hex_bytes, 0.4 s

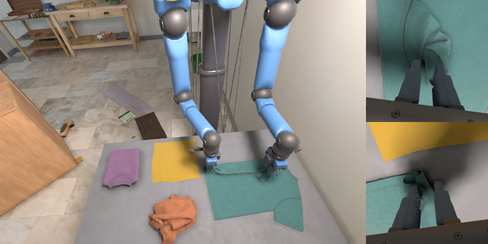R 86 816 436, 0 100 0, -6 0 100, 24. L 370 781 390, 0 100 0, 7 0 -100, 22. Base. Camera 1643, -5 73 68, 100 6 0

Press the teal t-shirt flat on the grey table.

7F28027AA800800800BF0800800800800800800C52800800800
